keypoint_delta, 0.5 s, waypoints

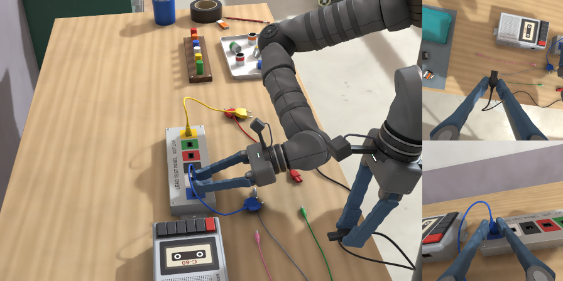R -54 818 971, -96 25 -10, -10 0 100, 18. L 194 646 639, -29 96 -3, -10 0 99, 18. Camera 883, -2 59 81, 100 4 0

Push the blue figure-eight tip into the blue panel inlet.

R500507500499501508501501492 L500500500502500482498500518
